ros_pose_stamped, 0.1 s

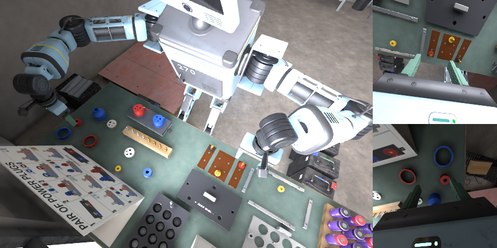R 575 -376 101, -1 1 -100, -1 -100 -1, 72. L 377 360 174, -1 -1 -100, 1 -100 1, 68. Base. Camera 686 270 754, -47 -25 -85, -51 86 3
right_pose: {position: {x: 0.5754, y: -0.3765, z: 0.1012}, orientation: {x: -1.000, y: 0.005, z: 0.005, w: 0.007}}
right_gripper: {position: 0.0720}
left_pose: {position: {x: 0.3771, y: 0.3601, z: 0.1741}, orientation: {x: 1.000, y: 0.003, z: -0.003, w: 0.006}}
left_gripper: {position: 0.0679}
base: {forward: 0.0000, left: 0.0000, turn_left: 0.000}

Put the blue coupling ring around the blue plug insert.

right_pose: {position: {x: 0.6166, y: -0.4088, z: 0.0852}, orientation: {x: -1.000, y: 0.005, z: 0.001, w: 0.003}}
left_pose: {position: {x: 0.3772, y: 0.3602, z: 0.1740}, orientation: {x: 1.000, y: 0.003, z: -0.003, w: 0.006}}
base: {forward: -0.0002, left: 0.0000, turn_left: 0.000}
